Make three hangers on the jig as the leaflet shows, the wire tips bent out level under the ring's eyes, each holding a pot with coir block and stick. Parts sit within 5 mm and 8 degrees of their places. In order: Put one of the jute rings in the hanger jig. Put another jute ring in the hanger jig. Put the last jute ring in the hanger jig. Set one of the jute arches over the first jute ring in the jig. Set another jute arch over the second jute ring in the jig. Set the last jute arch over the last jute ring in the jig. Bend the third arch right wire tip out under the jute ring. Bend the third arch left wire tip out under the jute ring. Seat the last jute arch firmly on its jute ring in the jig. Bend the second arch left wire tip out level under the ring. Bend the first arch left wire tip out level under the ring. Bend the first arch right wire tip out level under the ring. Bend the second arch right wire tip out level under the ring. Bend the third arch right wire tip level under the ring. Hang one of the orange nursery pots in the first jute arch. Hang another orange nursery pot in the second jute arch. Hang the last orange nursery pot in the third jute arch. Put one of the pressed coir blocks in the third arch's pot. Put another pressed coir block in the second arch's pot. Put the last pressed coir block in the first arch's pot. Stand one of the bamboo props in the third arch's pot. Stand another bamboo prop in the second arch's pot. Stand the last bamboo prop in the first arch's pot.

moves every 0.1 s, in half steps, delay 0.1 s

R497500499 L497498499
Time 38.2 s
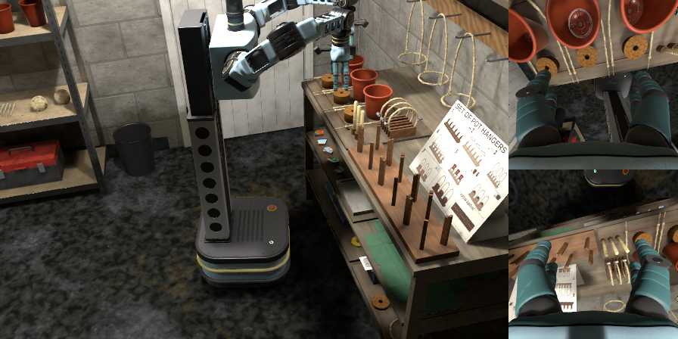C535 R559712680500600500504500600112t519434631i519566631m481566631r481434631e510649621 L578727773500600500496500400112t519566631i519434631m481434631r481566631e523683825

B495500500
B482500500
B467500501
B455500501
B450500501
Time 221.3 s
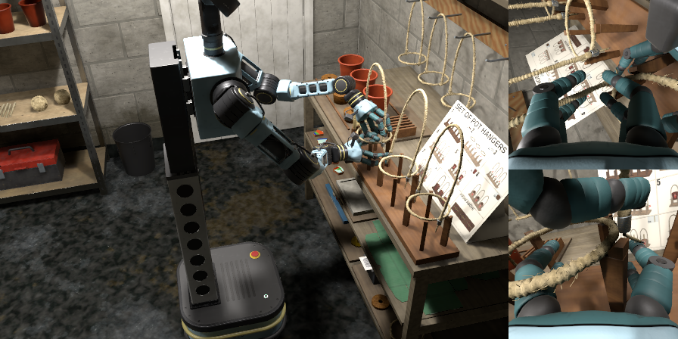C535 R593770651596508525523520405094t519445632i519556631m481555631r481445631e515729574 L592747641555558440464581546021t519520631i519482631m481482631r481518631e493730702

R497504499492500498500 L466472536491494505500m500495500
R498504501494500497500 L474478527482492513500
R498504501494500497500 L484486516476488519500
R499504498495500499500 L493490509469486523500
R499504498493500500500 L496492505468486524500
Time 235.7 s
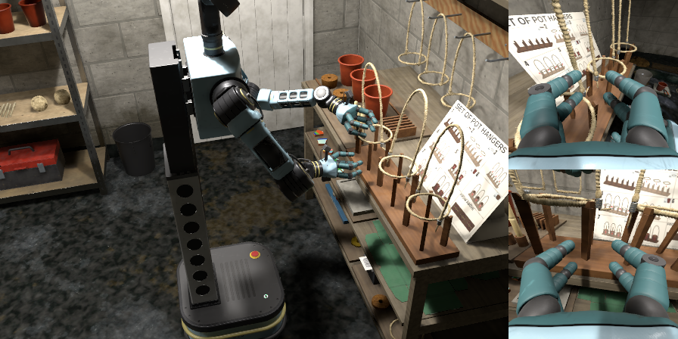C535 R569774634596508527528490405050t519467631i519533631m481533631r481467631e509729555 L578743645564519425424500435032t518524631i519476631m481476631r481524632e470741710

hold
hold
hold
hold
hold
L515500505495496499500t500498500i500504499m500504499r500495499
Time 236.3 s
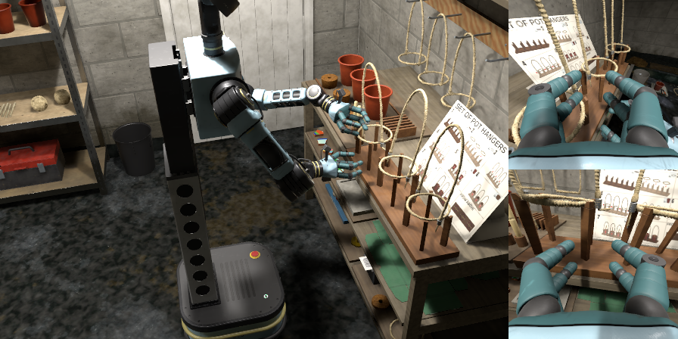C535 R569774634596508527528490404050t519467631i519533631m481533631r481467631e509729555 L574742645563519425424500436032t518524631i519476631m481476631r481524632e467742711

L535502512487494498500t500491498i500514496m500515496r500485495
L550504517482492497500t500496499i500506498m500506498r500493498
L555506519479492496500t500491498i500513496m500513496r500486496
L552506513482492497500t500502501i500495502m500495502r500506502
L544508504486494496500
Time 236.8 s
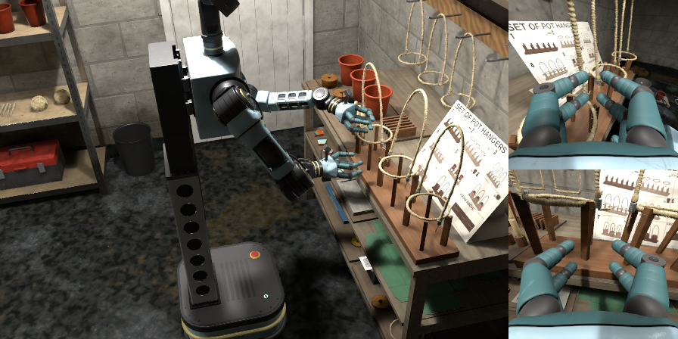C535 R569774634596508527528490404050t519467631i519533631m481533631r481467631e509729555 L582743648566510426426495433012t518516629i519488628m481487628r481511628e471742708

L535510496
L525512488r500504501
L520512483
L518510483500498500500
L513506483
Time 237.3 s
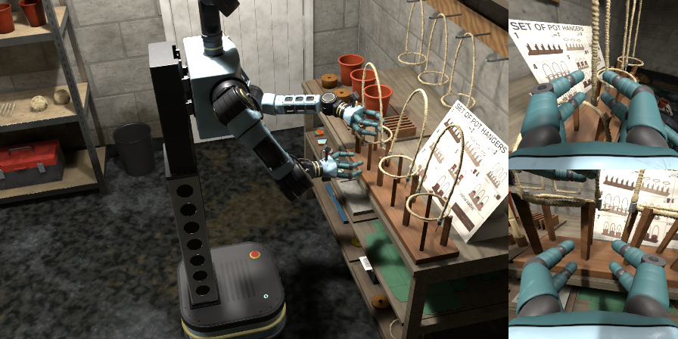C535 R569774634596508527528490404050t519467631i519533631m481533631r481467631e509729555 L589745646568506427427492432024t518520631i519480631m481480631r481520631e476740702

L511504487
L509502488
L507500489
L505500492
hold
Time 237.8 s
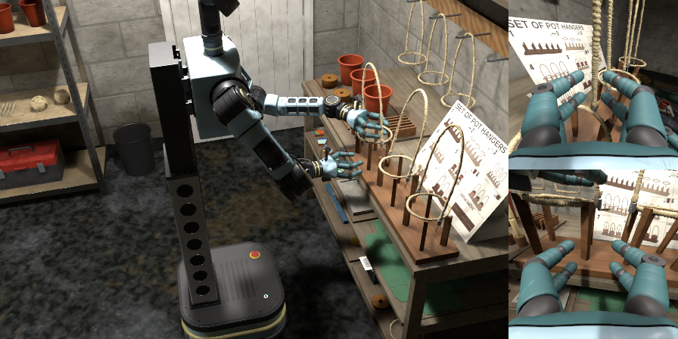C535 R569774634596508527528490404050t519467631i519533631m481533631r481467631e509729555 L592746643568506427428492431024t518520631i519480631m481480631r481520631e479739699

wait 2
L497498499
L496498498t500496500i500504500m500505500r500496500
hold
Lt500496500i500504500m500505500r500496500
Lt500496500i500504500m500505500r500496500
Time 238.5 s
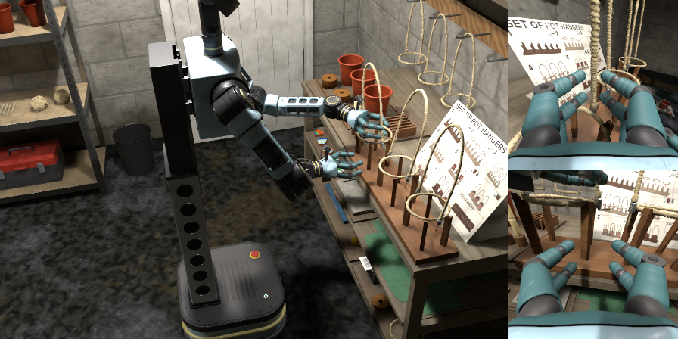C535 R569774634596508527528490404050t519467631i519533631m481533631r481467631e509729555 L592746643568506427428492431017t518516631i519483631m481484631r481516631e479739699

Lt500496500i500504500m500505500r500496500
Lt500496500i500504500m500505500r500496500
Lt500496500i500504500m500505500r500496500
Lt500496500i500504500m500505500r500496500
Lt500496500i500504500m500501500r500501500
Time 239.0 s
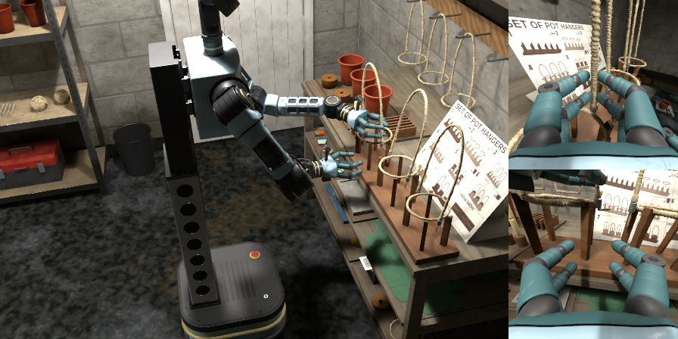C535 R569774634596508527528490404050t519467631i519533631m481533631r481467631e509729555 L592746643568506427428492431005t518510631i519489631m481490631r481512631e479739699

Lt500496500i500504500m500499500r500501500
Lt500496500i500504500
Lt500501500i500504500
Lt500498499i500503499m500505498r500496499
Lt500495498i500507497m500510496r500491497
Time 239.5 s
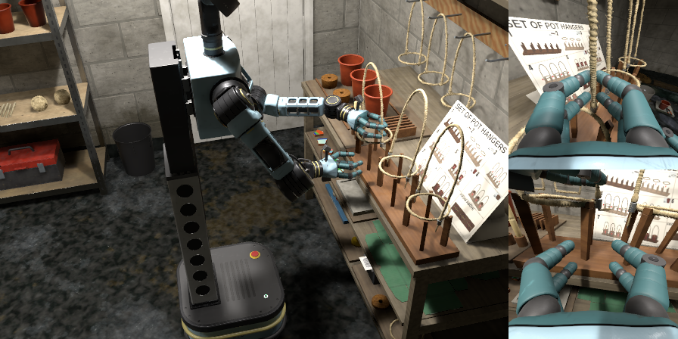C535 R569774634596508527528490404050t519467631i519533631m481533631r481467631e509729555 L592746643568506427428492431000t518508631i519493631m481489632r481513631e479739699

Lt500493497i500507496m500511496r500490496
Li500507496
hold
Lm500510496
Li500507497r500491496
hold
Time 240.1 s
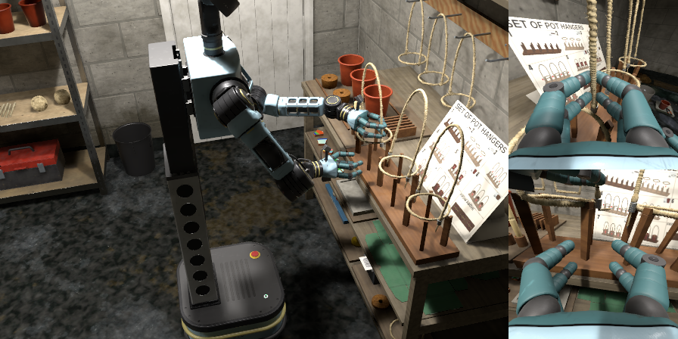C535 R569774634596508527528490404050t519467631i519533631m481533631r481467631e509729555 L592746643568506427428492431000t518506630i519494630m481491631r481511631e479739699

Lm500510495
Lt500495498m500511495r500490496
L497498499500496500500
L497498499502494499500i500508496
L496498498502494499500m500511495r500489495
L496498498504494500500
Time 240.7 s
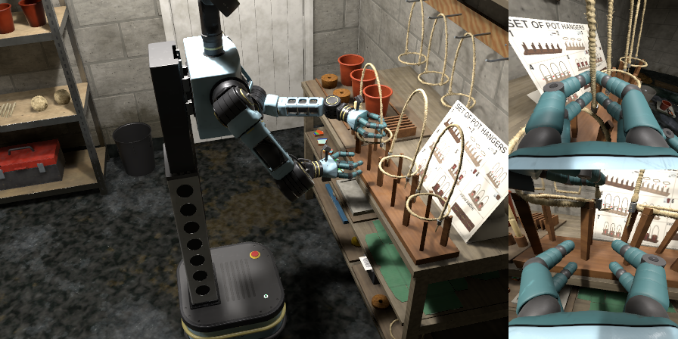C535 R569774634596508527528490404050t519467631i519533631m481533631r481467631e509729555 L592746643570507428429492430000t518505630i519495630m481492631r481511631e479740699

L496498498505494501500t500495498m500512495
L498498497508496502500
L500498496509496504500m500512494r500488495e507494517
L500498496512498505500
L500496496512498505500
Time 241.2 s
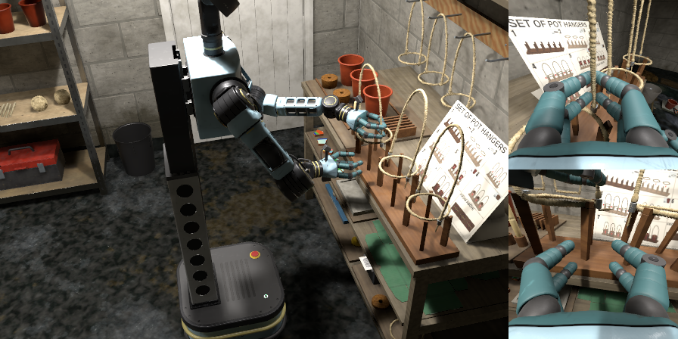C535 R569774634596508527528490404050t519467631i519533631m481533631r481467631e509729555 L592746642572510431431495427000t518504630i519496629m481492631r481510630e478740700

L500496496512500505500m500512494
L501496495512500505500
L501496495512500505500i500505498
L503496494512500505500m500512494
L501498495511500503500r500487494
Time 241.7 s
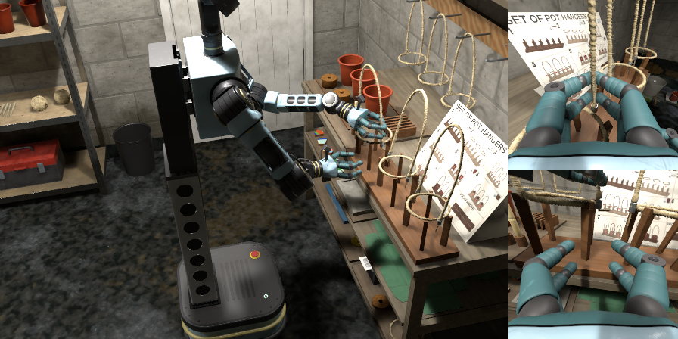C535 R569774634596508527528490404050t519467631i519533631m481533631r481467631e509729555 L592746641572519433432499427000t518503629i519498628m481493630r481510630e480738702

L501498497
hold
Lt500497498i500507497r500488495
Lr500489495
hold
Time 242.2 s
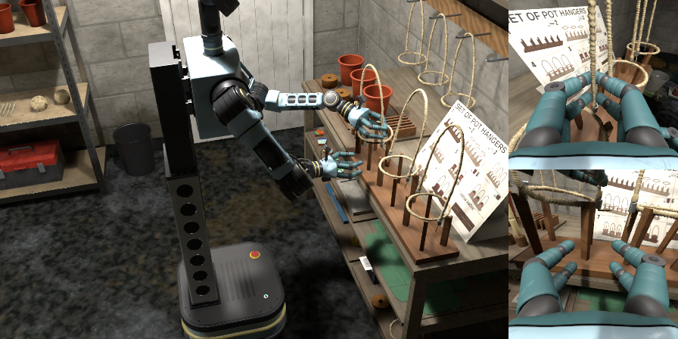C535 R569774634596508527528490404050t519467631i519533631m481533631r481467631e509729555 L593746641571523434432501427000t518503629i519497629m481492630r481510630e481738702

Lt500494497i500510494m500516492r500485493
L498498501498498501500t500486492i500521486m500527483r500473484
L498498501497496499500t500479486i500530476m500536473r500464474
L497498502496494500500
L497498502496494500500m500535473
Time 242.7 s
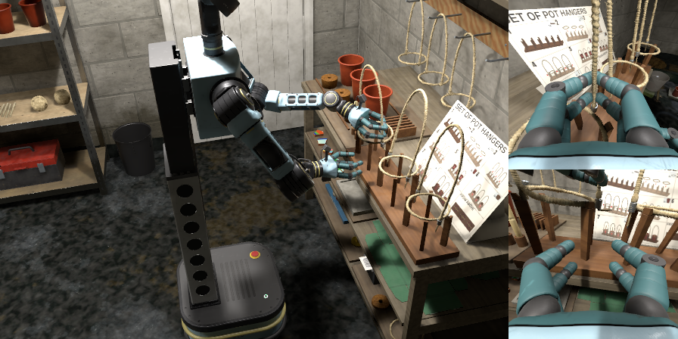C535 R569774634596508527528490404050t519467631i519533631m481533631r481467631e509729555 L593746641572523434433501426000t518503629i519499628m481494630r481509630e481738702

L496500505494494501500t500477485
hold
L496500505496494500500
L497500506496494500500
L497500506496492500500
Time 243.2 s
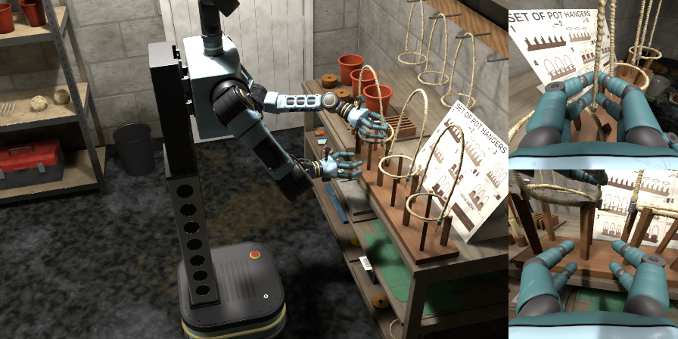C535 R569774634596508527528490404050t519467631i519533631m481533631r481467631e509729555 L593746641575521437436498423000t518506630i519499628m481494630r481509630e479739701

L498498504496492500500
L497498502496494500500t501478485i500526480m500532476r500467477
L497500502496494500500t500483490i500519487m500525484r500475485
Lt500489494i500510493m500517490r500483491
Lt500496498i500500499m500508496r500492497
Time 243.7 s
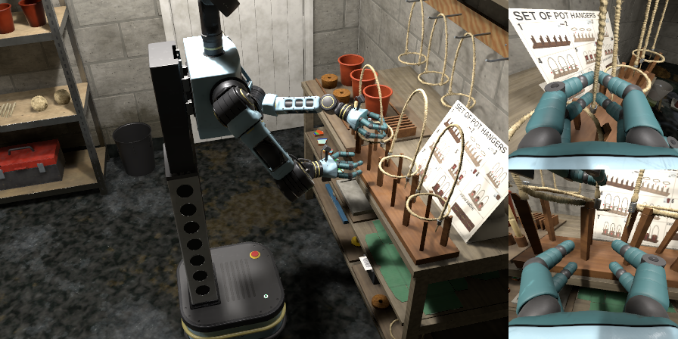C535 R569774634596508527528490404050t519467631i519533631m481533631r481467631e509729555 L593746641577519439439495421000t518508630i519498627m481494630r481509630e478740699

Lt500501500i500495501m500503499r500498499
hold
Li500497501r500497499
Lt500495498i500505498m500511495r500490496
Lt500485491i500520488m500525485r500475486
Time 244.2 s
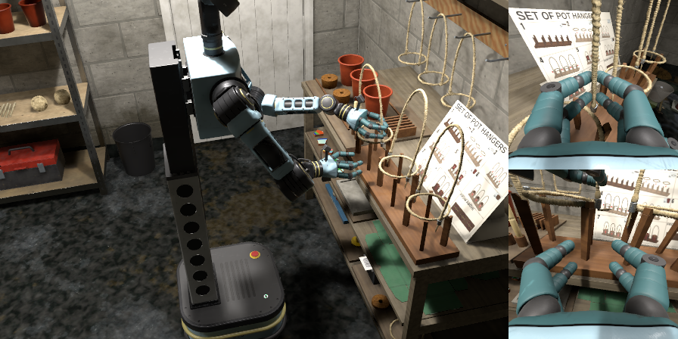C535 R569774634596508527528490404050t519467631i519533631m481533631r481467631e509729555 L593746642578519440440495420000t518509630i519493628m481492631r481511630e477740699

Lt500477485i500531477m500536473r500464475
L497498499t500483489i500524483m500530479r500470481
Lt500490494i500515490m500522487r500479488
Lt500497499i500506497m500513494r500489495
Lt500503502i500496502m500504499r500498500
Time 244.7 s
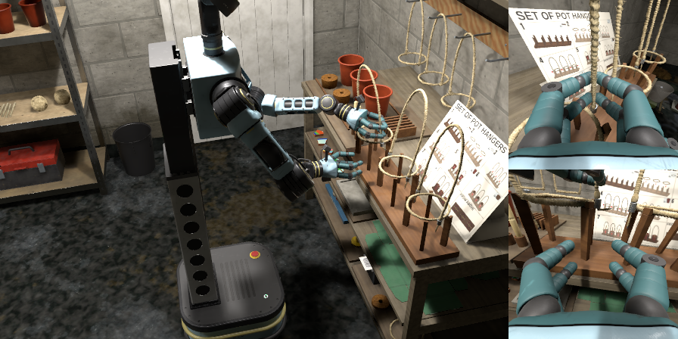C535 R569774634596508527528490404050t519467631i519533631m481533631r481467631e509729555 L593746642578519440440495420000t518506629i519496627m481493630r481509630e477740699

Lt500504502i500495502m500503499r500498500
hold
Lt500496498i500505498m500510495r500490496
Lt500485492i500521488m500525485r500475486
Lt500476485i500532476m500536473r500464474
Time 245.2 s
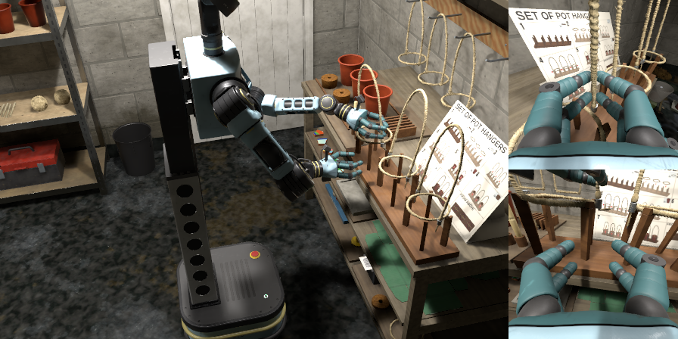C535 R569774634596508527528490404050t519467631i519533631m481533631r481467631e509729555 L593746642578519440440495420000t518509630i519492628m481492631r481510631e477740699

Lt500481488i500526480m500533476r500468477
Lt500488493i500518489m500521486r500479487
Lt501494497i500509495m500508495r500488493
Lt501501500i500499500m500498500r500497498
Lt500506503i500491504m500490504r500506502
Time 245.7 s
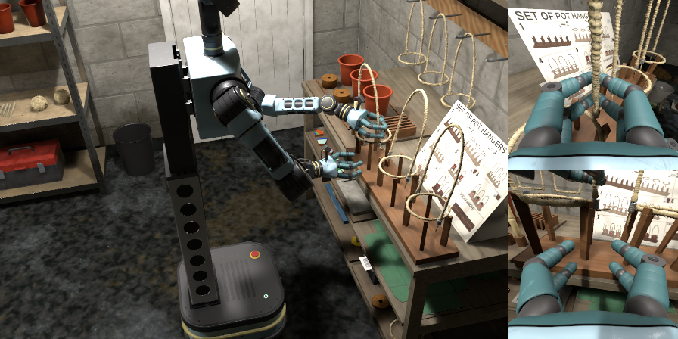C535 R569774634596508527528490404050t519467631i519533631m481533631r481467631e509729555 L593746641578519440440495420000t518507629i519496627m481499627r481507629e477740699

Lt500506503i500491504m500489504r500508503
Lt500503502i500493503m500490503r500508502
Lt500499500i500498501r500504500
Lt500497500r500502500
Lt500501500i500497500m500498500r500501500
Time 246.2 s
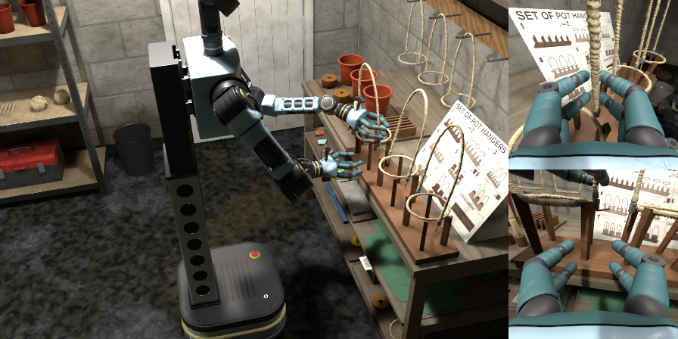C535 R569774634596508527528490404050t519467631i519533631m481533631r481467631e509729555 L593746642578519440440495420007t519510631i519487631m481488631r481515631e477740699

Lt500492496i500512494m500514493r500485494
Lt500482489i500527484m500529483r500470483
Lt500476484i500535475m500536474r500464474
L498500501t500483489i500526482m500524483r500474481
Lt500490494i500517489m500514490r500483489
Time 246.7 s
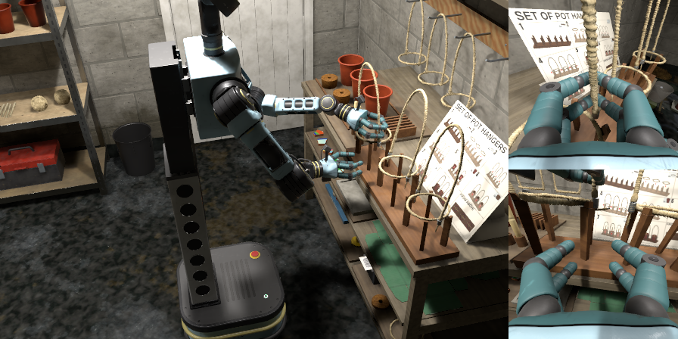C535 R569774634596508527528490404050t519467631i519533631m481533631r481467631e509729555 L593746641578519440440495420000t519504627i519495627m481499626r481506628e478740698

Lt500497498i500508495m500505496r500491495
Lt500503501i500499500m500496501r500500499
Lt500506502i500493503m500490504r500507502
Lm500490504
Lt500498499i500502499m500499499r500500499
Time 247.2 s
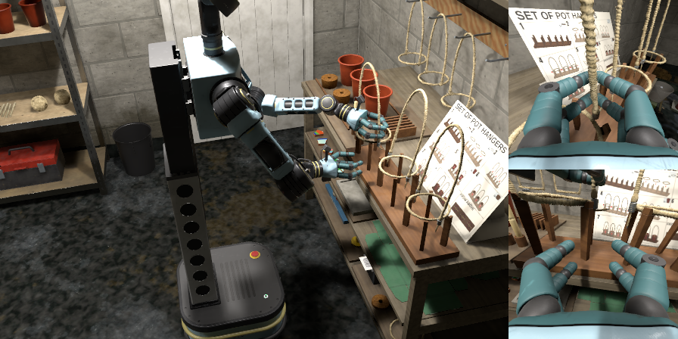C535 R569774634596508527528490404050t519467631i519533631m481533631r481467631e509729555 L593746641578519440440495420002t519509629i519491628m481493628r481510628e477740699

Lt500486493i500519489m500518489r500481489
Lt500477486i500532477m500531477r500468477
Lt500481488i500527480m500527480r500472479
Lt500487493i500520487m500516489r500481487
Lt500494497i500511494m500507496r500489494
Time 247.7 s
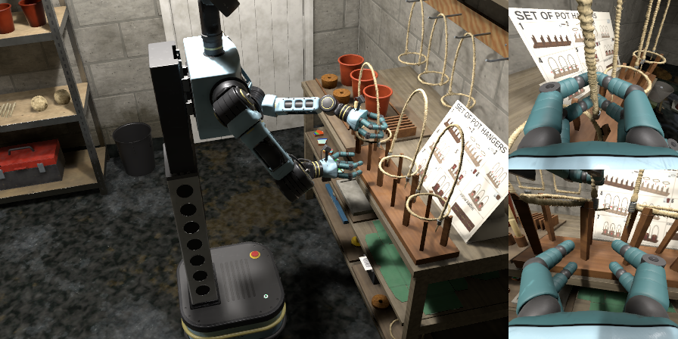C535 R569774634596508527528490404050t519467631i519533631m481533631r481467631e509729555 L593746641578519440440495420000t519505627i519495626m481499624r481506626e478740698

Lt500500501i500502499m500499501r500498499
Lt500506503i500492503m500490505r500507503
Lt500506502i500492503m500489504r500508503
Lm500491503
Lt500492496i500511494m500510494r500488494
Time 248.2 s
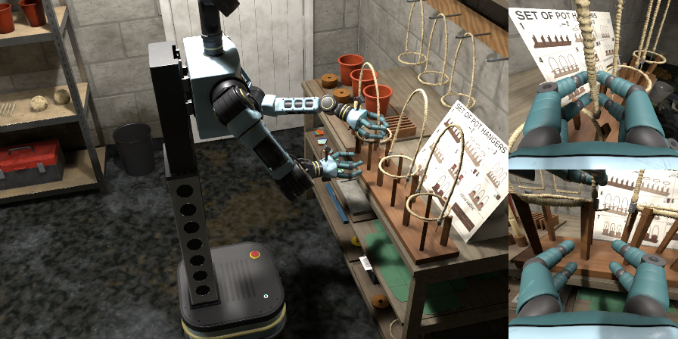C535 R569774634596508527528490404050t519467631i519533631m481533631r481467631e509729555 L593746641578519440440495420007t519511630i519488629m481488628r481514629e477740699

Lt500481489i500527483m500527483r500472482
Lt500477487i500532478m500532478r500467477
Lt500484491i500523484m500520486r500477484
Lt500491495i500515491m500511493r500485491
Lt500497499i500506497m500503499r500493497
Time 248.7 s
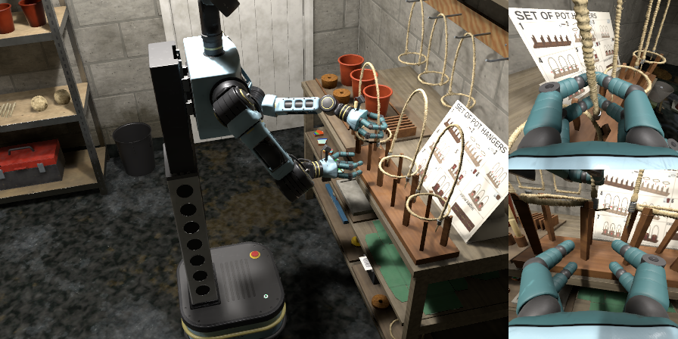C535 R569774634596508527528490404050t519467631i519533631m481533631r481467631e509729555 L593746641578519440440495420000t519505627i519495625m481499623r481507626e478740698

Lt500503502i500497502m500494504r500502502
Lt500507503i500491504m500489505r500508503
hold
Lt500496498i500506497m500505497r500493496
Lt500483491i500524486m500523486r500475486
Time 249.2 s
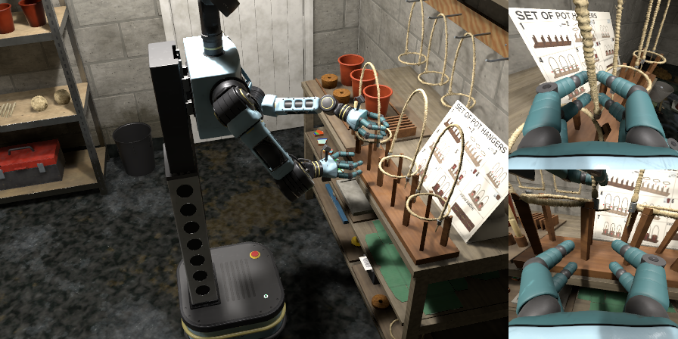C535 R569774634596508527528490404050t519467631i519533631m481533631r481467631e509729555 L593746641578519440440495420005t519511629i519490628m481490628r481512629e477740699

Lt500476486i500532477m500532477r500467477
Lt500482489i500525482m500524482r500473481
Lt500489494i500516490m500514492r500482489
Lt500495498i500508496m500505498r500491495
Lt500501500i500499500m500496502r500500499
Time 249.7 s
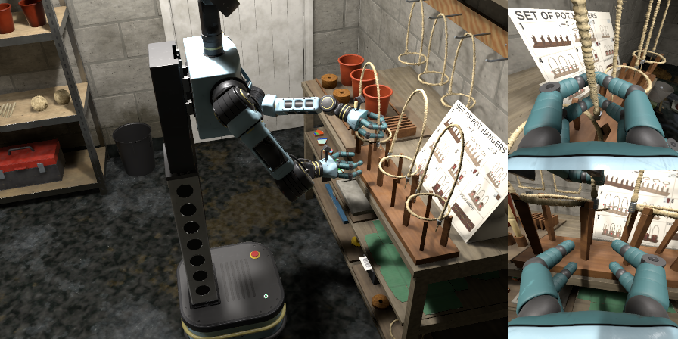C535 R569774634596508527528490404050t519467631i519533631m481533631r481467631e509729555 L593746641578519440440495420000t519506627i519496625m481498624r481507627e478740698

Lt500507503i500490504m500489505r500508503
hold
Lt500503502i500496502m500495503r500503502
Lt500489495i500515492m500515492r500484492
Lt500478488i500530481m500530481r500469480
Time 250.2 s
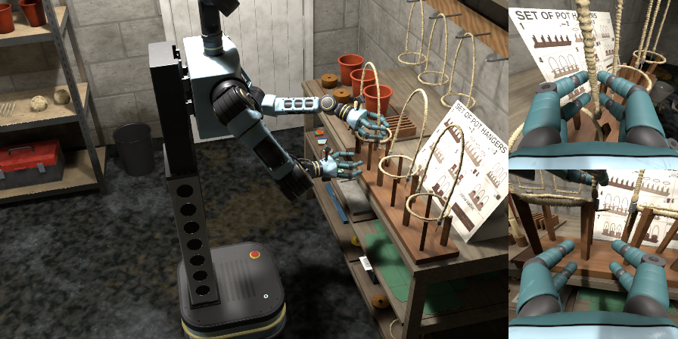C535 R569774634596508527528490404050t519467631i519533631m481533631r481467631e509729555 L593746641578519440440495420007t519512630i519488629m481489628r481513629e477740699

Lt500478486i500531478m500531478r500468477
Lt500485491i500521486m500521486r500476484
Lt500491496i500513493m500510494r500485492
Lt500498499i500504498m500502499r500494497
Lt500504502i500495502m500493503r500503501
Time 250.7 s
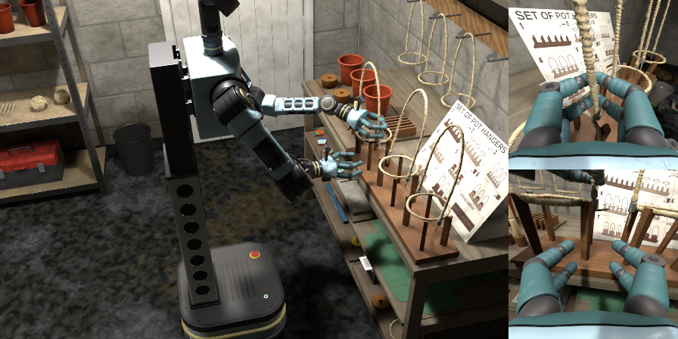C535 R569774634596508527528490404050t519467631i519533631m481533631r481467631e509729555 L593746641578519440440495420000t519506627i519495626m481497625r481508628e477740698

Lt500506502i500491503m500490504r500507502
Lt500505502i500492503r500506502
Lt500493497i500509496m500509496r500489495
Lt500481490i500526485m500526484r500473484
Lt500477486i500532478m500532477r500468477
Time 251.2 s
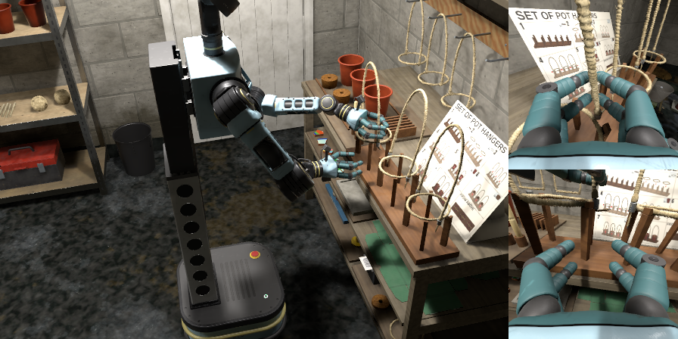C535 R569774634596508527528490404050t519467631i519533631m481533631r481467631e509729555 L593746641578519440440495420000t519506627i519495626m481496625r481507627e477740698

Lt500484490i500523484m500523484r500475482
Lt500491495i500514491m500514491r500483490
Lt500497499i500506497m500503498r500493496
Lt500503502i500497502m500494503r500502501
Lt500507503i500491504m500489505r500507503
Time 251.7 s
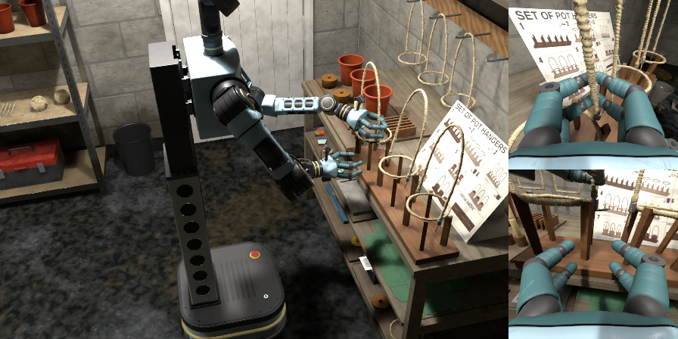C535 R569774634596508527528490404050t519467631i519533631m481533631r481467631e509729555 L593746641578519440440495420000t519506628i519495626m481497625r481508627e478740698

Lm500490504
Lt500499499i500501499m500501499r500497499
Lt500485493i500520489m500520489r500479489
Lt500476486i500532477m500532477r500467477
Lt500481488i500527480m500527480
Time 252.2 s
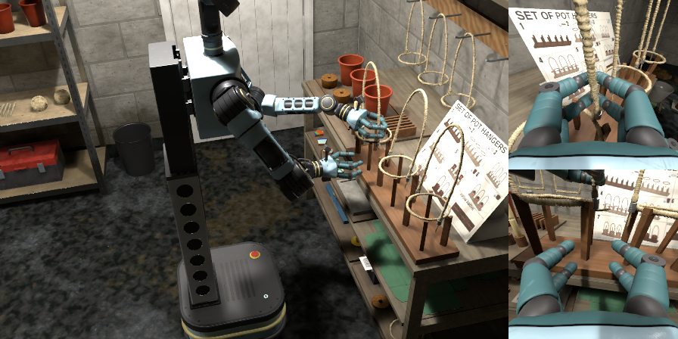C535 R569774634596508527528490404050t519467631i519533631m481533631r481467631e509729555 L593746641578519440440495420000t519505627i519495626m481497625r481507627e477740698

Lt500488493i500519488m500518488r500479486
Lt500494497i500510495m500509495r500487493
Lt500501500i500501499m500501500r500496498
Lt500506503i500492504m500491504r500506503
Lt500506503i500491504m500491504r500507503
Li500493503r500506502
Lt500492496i500511494m500511494r500488494
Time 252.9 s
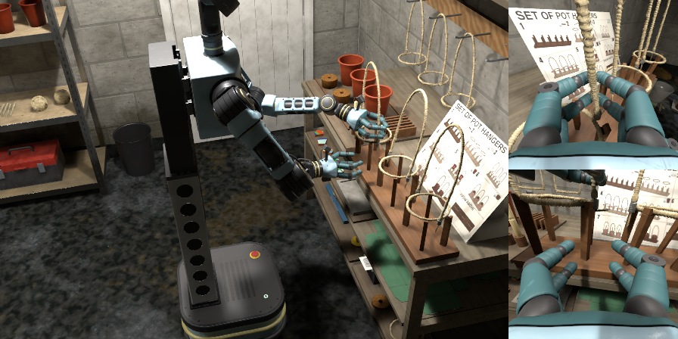C535 R569774634596508527528490404050t519467631i519533631m481533631r481467631e509729555 L593746641578519440440495420006t519511630i519489629m481490628r481512630e477740699

Lt500480489i500527483m500527483r500472482
Lt500477486i500532477m500532477r500467477
Lt500484490i500523484m500523484r500475482
Lt500491495i500514492m500514492r500483490
Lt500497499i500505497m500505497r500492496
Lt500503502i500496502m500496502r500501501
